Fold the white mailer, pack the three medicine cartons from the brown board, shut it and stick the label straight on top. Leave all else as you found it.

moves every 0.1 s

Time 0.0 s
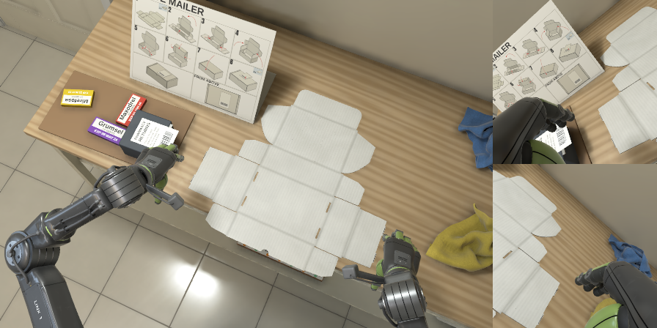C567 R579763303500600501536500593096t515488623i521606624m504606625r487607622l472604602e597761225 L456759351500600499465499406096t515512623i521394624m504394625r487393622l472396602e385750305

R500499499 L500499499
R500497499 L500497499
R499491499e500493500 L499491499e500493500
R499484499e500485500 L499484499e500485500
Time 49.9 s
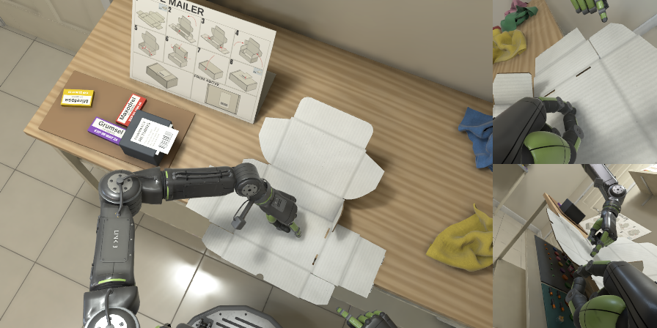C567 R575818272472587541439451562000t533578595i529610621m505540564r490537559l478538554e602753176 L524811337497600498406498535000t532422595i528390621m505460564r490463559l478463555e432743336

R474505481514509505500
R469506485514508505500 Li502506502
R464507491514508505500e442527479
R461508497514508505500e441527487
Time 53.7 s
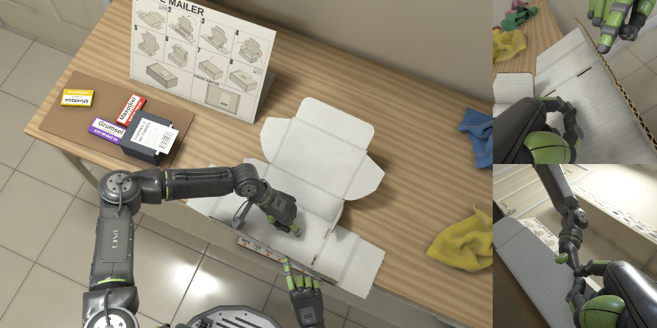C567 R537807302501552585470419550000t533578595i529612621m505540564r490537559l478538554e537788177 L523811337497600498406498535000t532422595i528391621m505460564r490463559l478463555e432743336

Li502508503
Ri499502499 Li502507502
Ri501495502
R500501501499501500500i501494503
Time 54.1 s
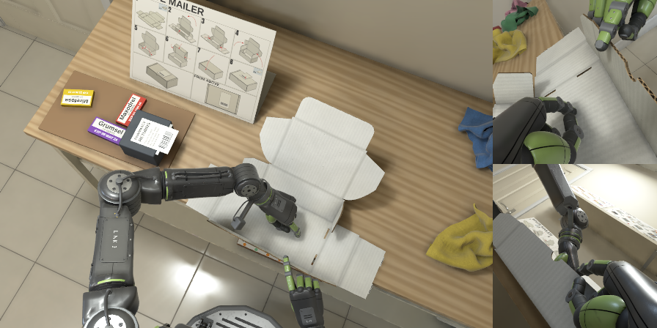C567 R537807302501552585471419550000t533578595i528616619m505540564r490537559l478538554e537788177 L523811337497600498406498535000t532422595i528391622m505460564r490463559l478463555e432743336

R500500508495502498500i501494502
R499498516491503495500i501497501 Li502506502
R503499518490504493500e597504525
R508503516490504493500i502495502r500501501e598498537
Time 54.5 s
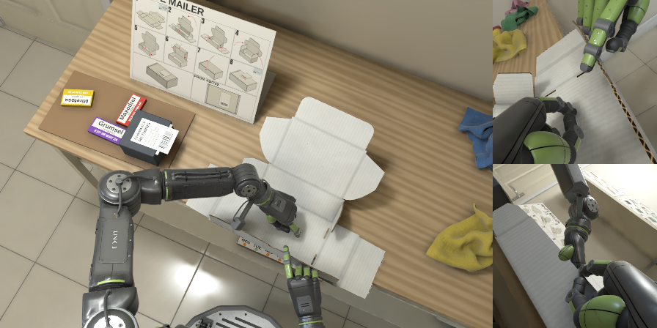C567 R538805308510560579469427560000t533578595i527614620m505540564r490537558l478538554e558790182 L523811337497600498406498534000t532422595i528392622m505460564r490463559l478463555e432743336

R511510515490502493500i502494502 Li503505502
R511514514490501494500i503493503
R507513508493500496500i503492503r500501501 Li502504501
R503511502i504491504r500501501
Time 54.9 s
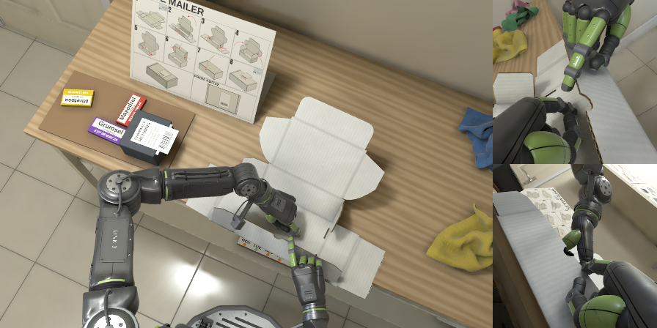C567 R541807313515566574467433567000t533578595i526619617m505540564r490538559l478538554e579788195 L523811338497600498406498535000t532422595i529391622m505460564r490463559l478463555e432743336

R501510499497499498500 Li502504501
R500509499i504487505
R499508497i505486506 Li502504501
R494500485498497500500i505484506
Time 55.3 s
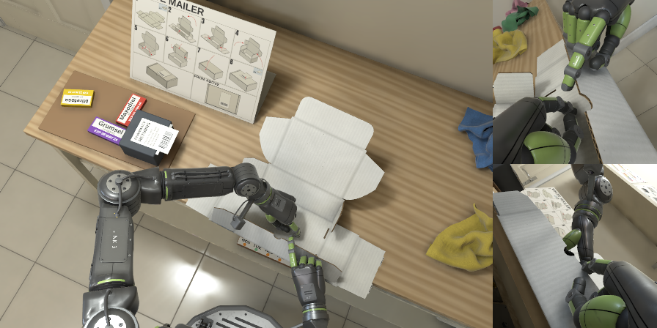C567 R541807313515566573467433567000t533578595i526619617m505540564r490538559l478538554e579788195 L523811338497600498406498534000t532422595i529391622m505460564r490463559l478463555e432743336

R489493470499493503500i505483507 Li502503501
R494496460498490504500i505482507e509476464 Li502504502
R503503455497489504500i505483506r500500501 Li501504502
R515507457496490503500i504483505r500500501
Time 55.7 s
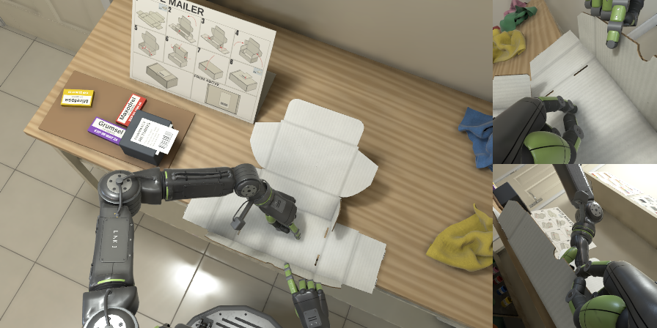C567 R539806295500568573463432563000t533578595i532603624m505540564r490538559l478538554e580780179 L523811337497600498406498535000t532422595i531389621m505460564r490463559l478463555e432743336

R526510461496493502500 Li499506502
R533508464497496500500i501491502e469476457 Li499506502
R536507465497498498500i500495501e473477466 Li498506502
R540509472i499497501 Li498506502
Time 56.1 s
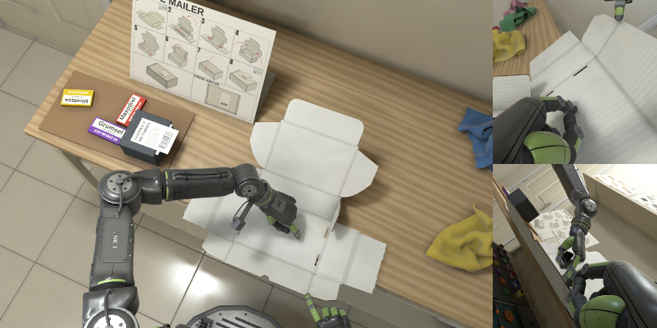C567 R554809279496571570459435564000t533578595i533595625m505540564r490538559l478538554e570768161 L523811337497600498406498535000t532422595i531389621m505460564r490463559l478463555e432743336

R541513480i498501500r500500499 Li498507503
R527509490499501500500i496507499 Li498507503
R509503498i497510498 Li498507503
Ri498510497 Li497507502
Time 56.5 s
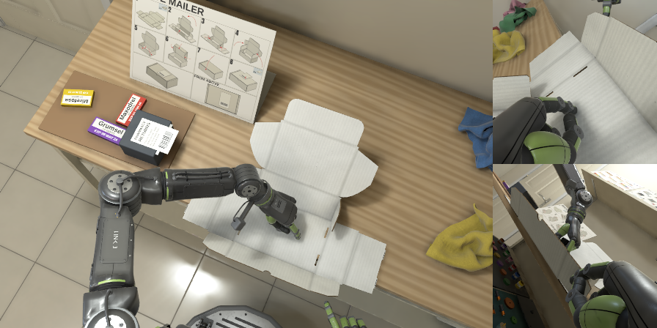C567 R564812275496572570460435564000t533578595i529601625m505540564r490538558l478538554e565767158 L523811337497600498406498535000t532422595i530390621m505460564r490463559l478463555e432743336

Ri499508497 Li497506502
Ri500506498
Li497507502
hold
R499500502
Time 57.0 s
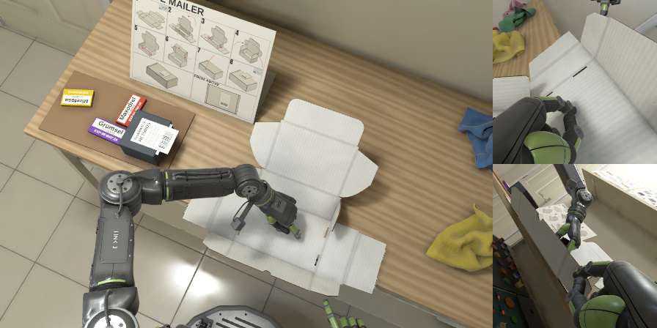C567 R563812275497572570460435565000t533578595i529610622m505540564r490538558l478538554e565767158 L523811337497600498407498536000t532422595i529389621m505460564r490463559l478463555e432743336

Li497508503
hold
R500500501
hold
R496504501502498501500 L498506502500500504500
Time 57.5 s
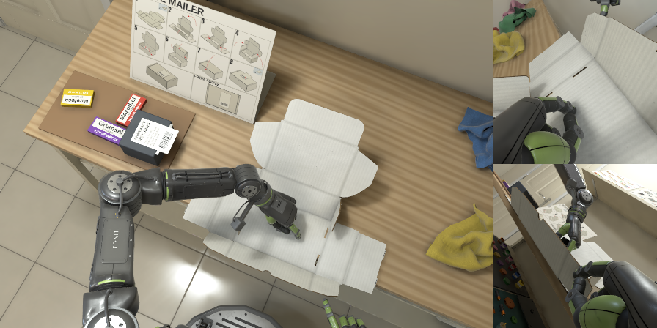C567 R563812275496571570459435564000t533578595i529610622m505540564r490538558l478538554e565768159 L523811336497600497407498536000t532422595i529389621m505460564r490463559l478463555e432743336

R488511501508494504500 L498506503499501504500i498509503
R478514506513494506500 L498506503498502504500
R466512514513497506500e465527518 L499506503498503505500
R459508520511499506500e467523519 L499506503498503505500
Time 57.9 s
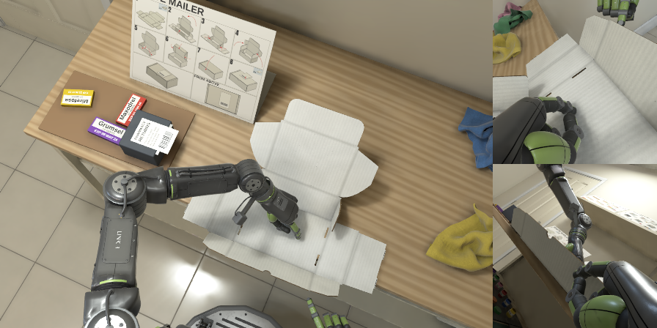C567 R551817280486557581462422549000t533578595i529610622m505540564r490538558l478538554e552778164 L524811337494600493408497539000t532422595i529390621m505460564r490463559l478463555e435744336

R458505522509501505500e465519519 L498507503498502504500
R464501523507502504500e470515519 L498506503499502504500
R475495525505501503500 L498506502
R487489526503501501500
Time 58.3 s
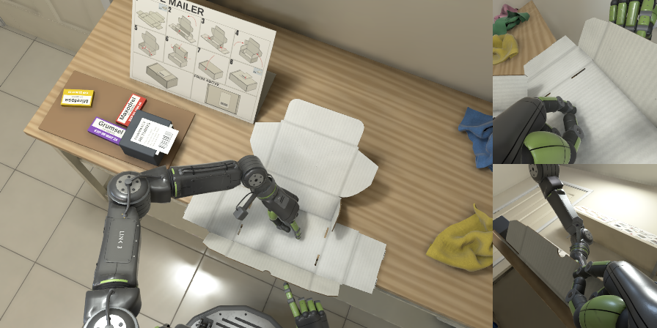C567 R538817289485549586467416542000t533578595i529610622m505540564r490538558l478538554e539785173 L524811338493599490409498542000t532422595i529389621m505460564r490463559l478463555e437745336

R498482524501502500500 Li497510503
R504479523498504498500i500501499
R505483525494505495500e523505506
R505488525491505493500e540505508 Li497510503
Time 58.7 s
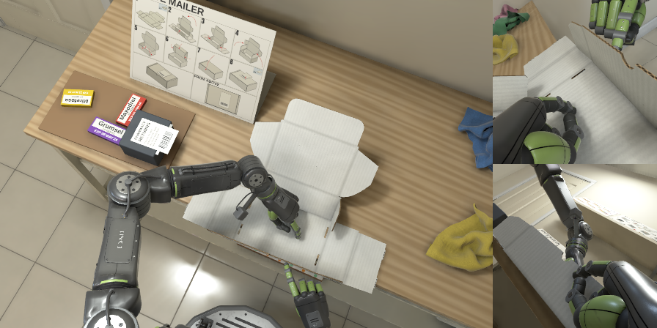C567 R538809301493553584465419548000t533578595i529609621m505540564r490538558l478538554e544788177 L524811338493599490409498542000t532422595i528390621m505460564r490463559l478463555e437745336

R504492520491505493500e557502511
R504494517491505493500 Li498510503
R506500516491504492500
R511507517491503492500
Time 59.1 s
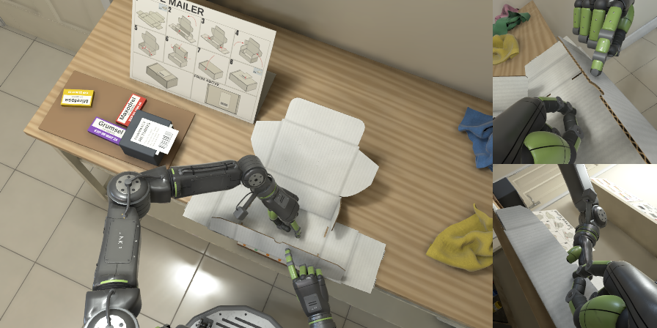C567 R541808308504564577460430559000t533578595i529610621m505540564r490538558l478538554e576786187 L524811338493599490409498541000t532422595i528391622m505460564r490463559l478463555e437745336

R511510513492502494500 Li499509503
Ri499501500
Ri498499501 Li499507503
Ri498497501
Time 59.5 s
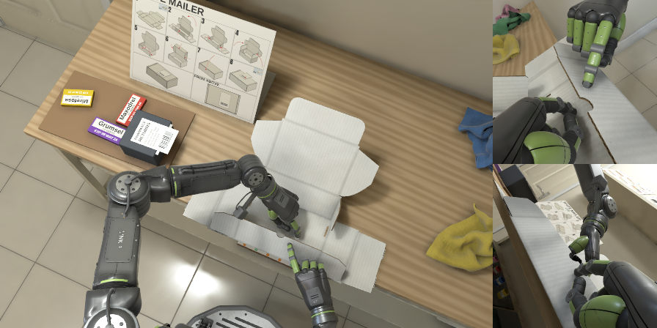C567 R543810311507567574458435563000t533578595i530614620m505540564r490538558l478538554e588783195 L524811338493599490409498541000t532422595i528391622m505460564r490463559l478463555e437745336

Ri498496502 Li499507502
R497497492499499502500i498495502 Li500507502
R492490477499496505500
R495492465499493506500i498494502 Li500506502
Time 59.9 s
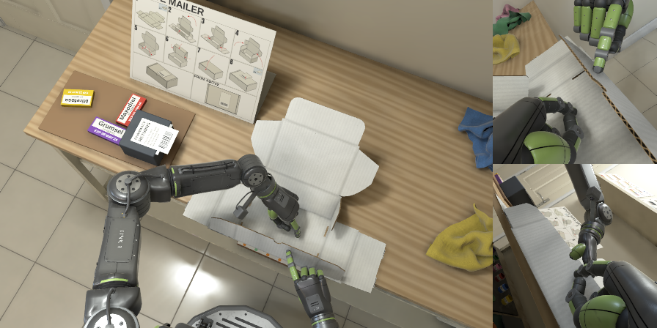C567 R540807304500568574458433561000t533578595i528611621m505540564r490538558l478538554e589781191 L524811338494599490409498541000t532422595i529391622m505460564r490463559l478463555e437745336

R503500460498491506500i499495502
R515506460497492504500e465486447
R525508462497494502500i501500500e460486452
R533506466497497500500i501502499
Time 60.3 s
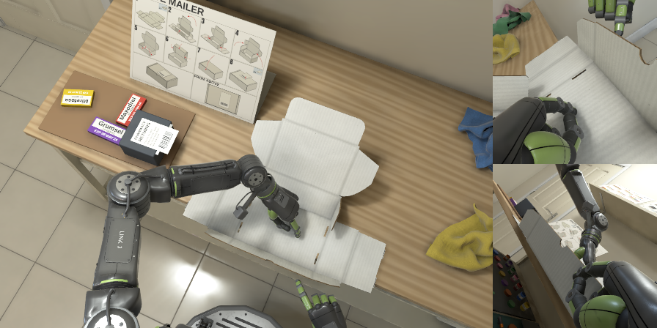C567 R546809288490570571455434559000t533578595i528607622m505540564r490538558l478538554e577773170 L524811338493599490409498541000t532422595i529391622m505460564r490463559l478463555e437745336

R538502471498499499500 Li499505501
R541505477i501502499
R542511485e495496494
R532510492e502500500 Li500505502
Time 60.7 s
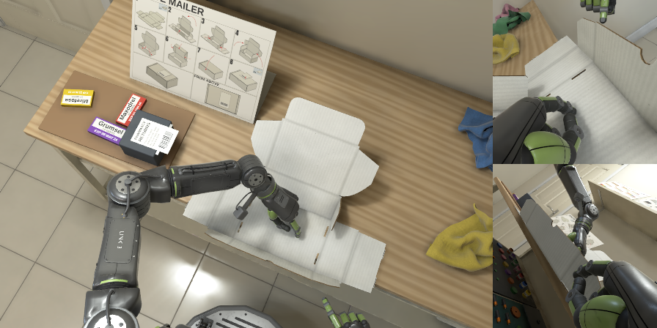C567 R566813277489571569453435560000t533578595i529610621m505540564r490538558l478538554e572768162 L524811338493599490409498541000t532422595i528391621m505460564r490463559l478463555e437745336

R515504498e502501501 Li500506502
hold
Li500505502
hold
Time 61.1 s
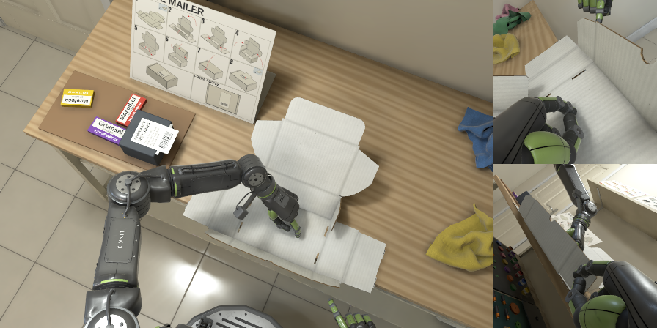C567 R568813277490571569453435560000t533578595i529610621m505540564r490538558l478538554e572769162 L524811338493599490409498541000t532422595i529391621m505460564r490463559l478463555e437745336

R498504510499500500500
R496510524
R500505531498498501500 Li500505502
R506494530495495503500
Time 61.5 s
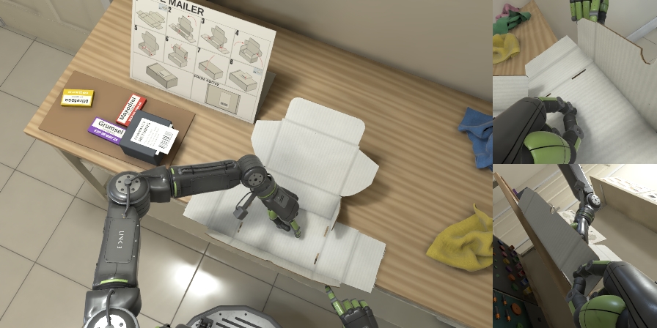C567 R567815287487573567453436561000t533578595i529610621m505540564r490538558l478538554e578773169 L524811338493599490409498541000t532422595i529391622m505460564r490463559l478463555e437745336

R508487528491492505500 Li500504502
R506485528489490505500e561477541
R500485528488490504500e555475546 Li500504501
R493486526487490503500i499501500e543478547 Li500503501
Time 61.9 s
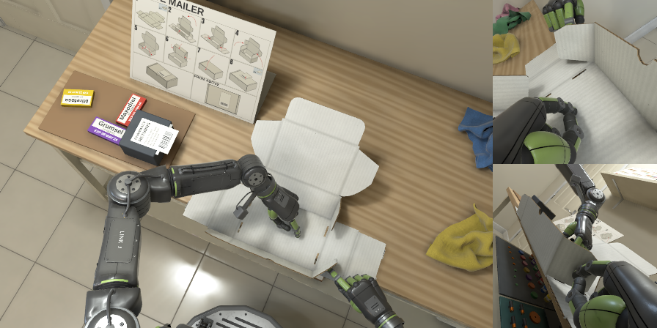C567 R567810299473582551448443563000t533578595i530608622m505540564r490538558l478538554e602765187 L524811338493599490409498541000t532422595i529391622m505460564r490463559l478463555e437745336

R489488521487489502500i498502500e532482544
R486489517487489502500e522488541
R484491514487490501500i499503499e514494537
R484492511487490499500i500503499 Li499503501
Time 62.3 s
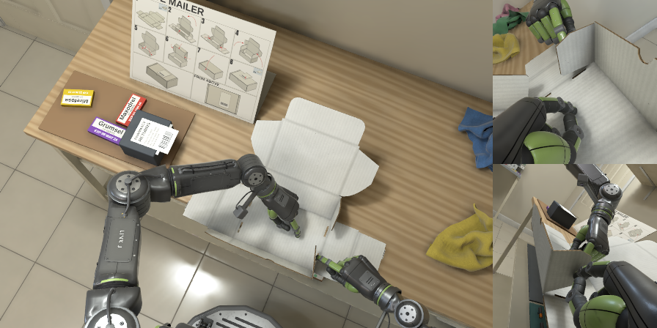C567 R561806305465589529438455564000t533578595i528609622m505540564r490538558l478538554e613759206 L524811338493599490409498541000t532422595i529390622m505460564r490463559l478463555e436745336

R484493507488489498500
R483494504488489498500 Li499503500
R483495501487489497500i501502499
R485496498487488497500
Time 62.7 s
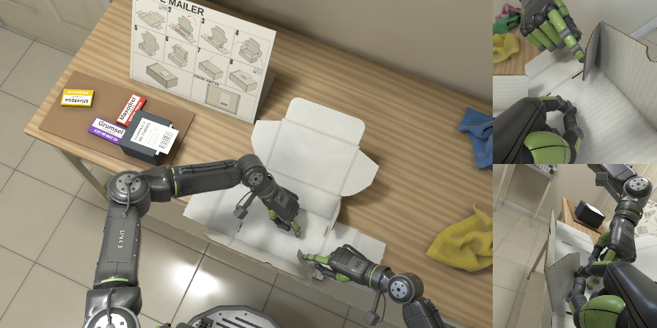C567 R554804306466594505426470560000t533578595i528611621m505540564r490538558l478538554e613761219 L524811338493599490409498541000t532422595i529390621m505460564r490463559l478463555e437745336

R486498496488489497500i502502499 Li498505502
R486500494488489496500i502500499 Li498505502
R490501494491492496500
R496500497496496498500i501499500
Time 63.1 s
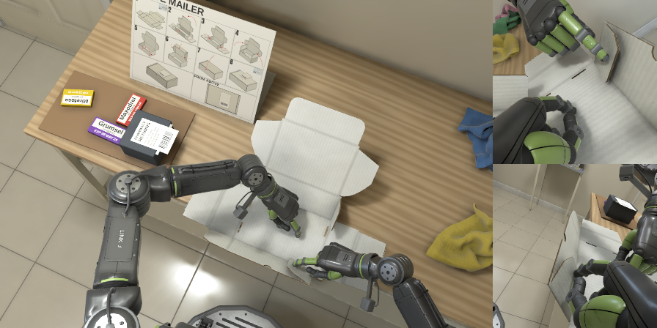C567 R549805303471595487417482553000t533578595i529612620m505540564r490538558l478538554e612762230 L524811338493599490409498541000t532422595i529390621m505460564r490463559l478463555e437745336

hold
Li498506502
Ri500499501
Ri500498501 Li499506503
R499499499i500498501
R499499498i500498501
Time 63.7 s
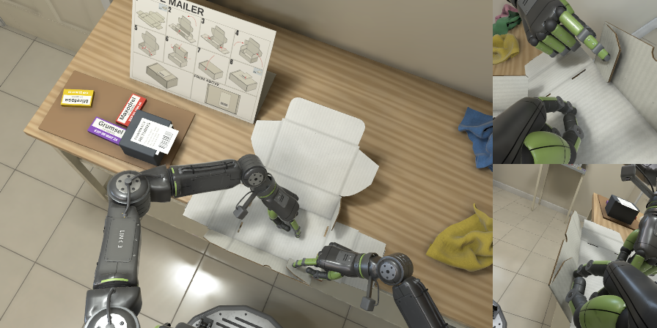C567 R549805303471595485417483553000t533578595i529611621m505540564r490538558l478538554e612762230 L524811338493599490409498541000t532422595i529391621m505460564r490463559l478463555e436745336

Ri500498501 Li499504502
hold
hold
Li499503501
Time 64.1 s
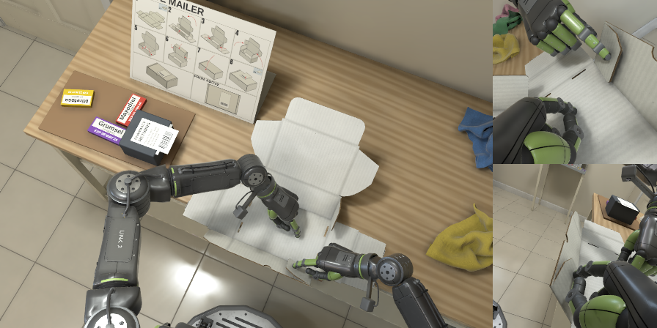C567 R549805303471595485417483553000t533578595i529610622m505540564r490538558l478538554e612762230 L524811338493599490409498541000t532422595i529390622m505460564r490463559l478463555e436745336

Re496507498
Re490516496 Li499503501
Re487520496
Re486520497
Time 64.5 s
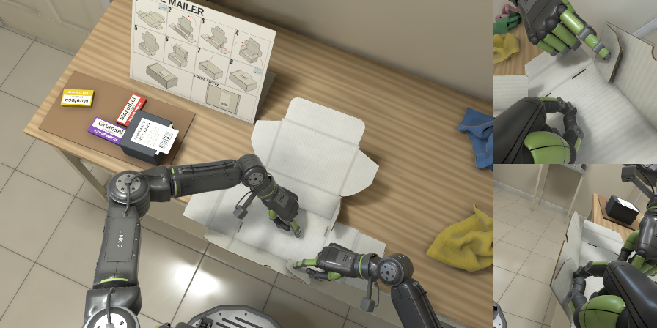C567 R549805303471595486417482553000t533578595i529609622m505540564r490538558l478538554e608767229 L524811338493599490409498541000t532422595i529390622m505460564r490463559l478463555e436745336

R499499500e485520498
R501497500501500500500e485518498 Li499503501
R512485497503501498500e497504493
R524470493506501496500i500500499
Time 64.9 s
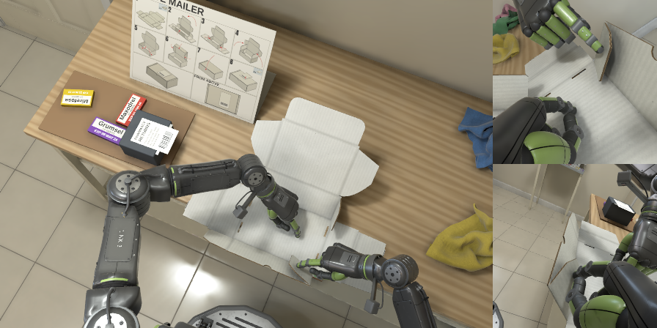C567 R551802302472595488417482553000t533578595i529609622m505540564r490538558l478538554e604773227 L524811338493599490409498541000t532422595i529390621m505460564r490463559l478463555e436745336

R526465483506501496500 Li499504501
R521468474505502498500i500501500
R519482476505506501500i500501500
R521498484507511503500
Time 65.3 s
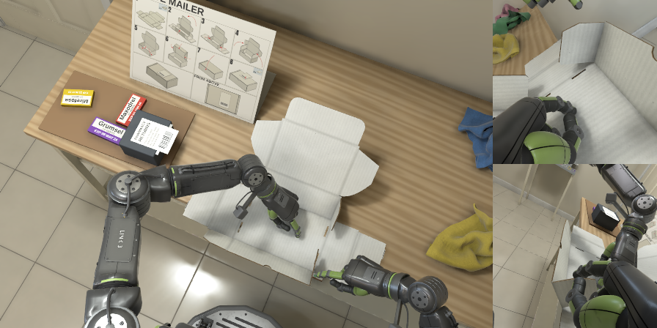C567 R563790293474597500421478557000t533578595i529610621m505540564r490538558l478538554e611763213 L524811338493599490409498541000t532422595i529390621m505460564r490463559l478463555e437745336

R520507489508514504500 Li499504501
R518509489508514504500
R516510489508514504500
R514511489509514504500
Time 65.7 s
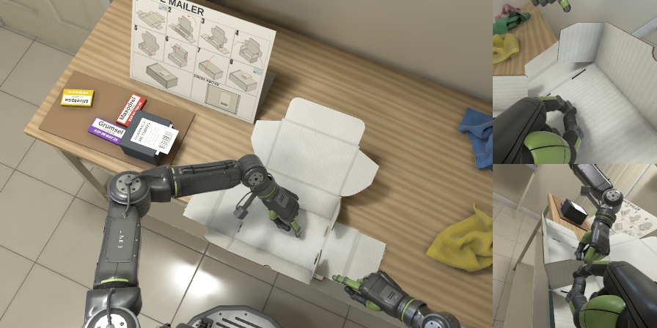C567 R571794290470593519436466569000t533578595i529610621m505540564r490538558l478538554e611757194 L524811338493599490409498541000t532422595i529390621m505460564r490463559l478463555e437745336

R512513488509514504500e479504462 Li499504502
R510515486508514504500e470514463
R510518484508515504500e463519464
R509520483508515503500
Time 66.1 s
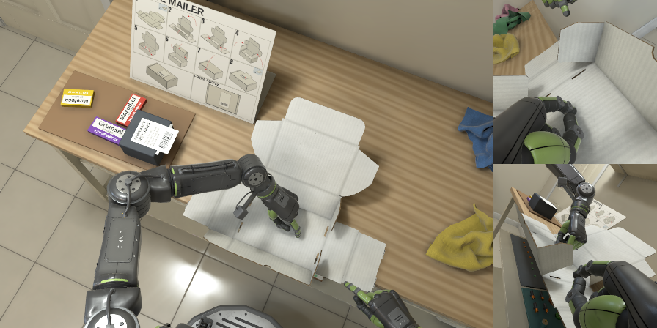C567 R577801284470588538455452576000t533578595i529610621m505540564r490538558l478538554e598761177 L524811338493599490409498541000t532422595i529390621m505460564r490463559l478463555e437745336

R507522484508514503500
R504523486509514504500
R501524488509514504500
R499525490508514504500 Li499504502
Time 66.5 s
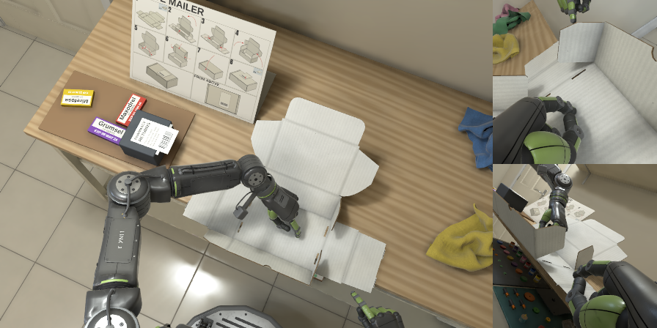C567 R579811278476580555475440576000t533578595i529610621m505540564r490538558l478538554e576772167 L524811338493599490409498541000t532422595i528390621m505460564r490463559l478463555e437745336

R496524494508514504500
R494523499508514503500
R494523504509514503500
R495523508509514504500
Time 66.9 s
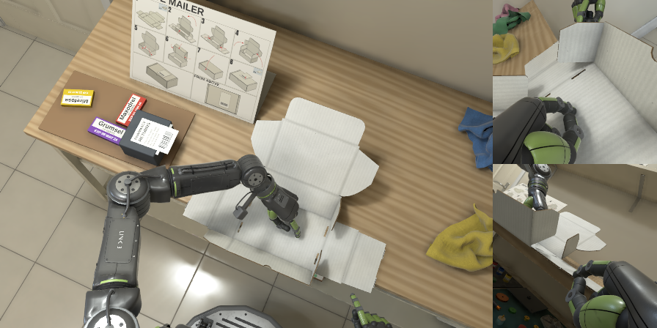C567 R577822278485570569495429571000t533578595i529610621m505540564r490538558l478538554e551782169 L524811338493599490409498541000t532422595i528390622m505460564r490463559l478463555e437745336

R496522511508514504500e461517520
R497520514508514504500e471514521
R502514519505509502500e488512520 Li500505502
R507506522
